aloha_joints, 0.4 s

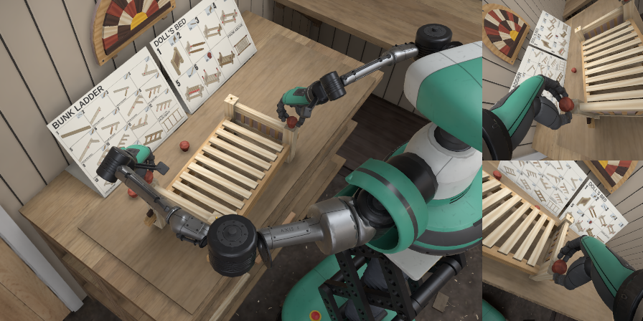R joints 79 32 -89 114 44 -76 72, 446 10 213, -1 0 -100, 97 24 -1, 32, tips 15 21 124, 24 68 125, 6 68 125, -10 42 56, -22 42 51. L joints 101 71 -103 64 126 -67 -61, 520 478 277, 0 1 -100, -70 72 1, 31, tips 15 -22 124, 24 -68 126, 5 -67 125, -10 -42 56, -22 -42 51. Torso joints 369. Base. Camera -173 722 1320, 44 -37 -82, -64 -77 0
[1.757, 1.244, -1.802, 1.119, 2.195, -1.166, -1.063, 0.32, 0.015, -0.022, 0.124, 0.024, -0.068, 0.126, 0.005, -0.067, 0.125, -0.010, -0.042, 0.056, -0.022, -0.042, 0.051, 1.384, 0.557, -1.551, 1.986, 0.767, -1.333, 1.263, 0.33, 0.015, 0.021, 0.124, 0.024, 0.068, 0.125, 0.006, 0.068, 0.125, -0.010, 0.042, 0.056, -0.022, 0.042, 0.051, 0.369, 0.000, 0.000, 0.000]

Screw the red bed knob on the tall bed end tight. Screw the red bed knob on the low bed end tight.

[1.867, 1.426, -1.880, 1.547, 1.557, -0.888, 0.101, 0.42, 0.015, -0.019, 0.124, 0.024, -0.074, 0.125, 0.006, -0.074, 0.125, -0.010, -0.041, 0.062, -0.021, -0.039, 0.058, 1.440, 0.683, -1.585, 1.878, 1.281, -0.867, 0.245, 0.42, 0.014, 0.019, 0.125, 0.024, 0.074, 0.125, 0.006, 0.074, 0.125, -0.010, 0.041, 0.062, -0.021, 0.039, 0.058, 0.370, 0.000, 0.000, 0.000]
